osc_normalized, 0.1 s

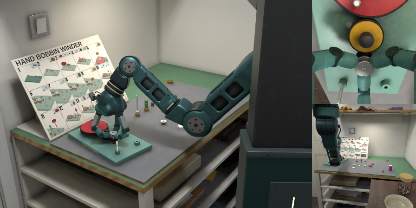R 175 481 46, 0 -1 -100, 36 -93 1, 19, tips 0 -17 135, 16 9 135, -15 9 136. Base. Camera -954 266 664, 91 6 -40, 6 -100 -2

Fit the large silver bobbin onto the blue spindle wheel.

[0.000, 0.000, -0.010, 0.000, 0.000, 0.000, 0.95, 0.000, 0.000, 0.000, 0.000, 0.000, 0.000, 0.000, 0.000, 0.000, 0.000, 0.000, 0.000]
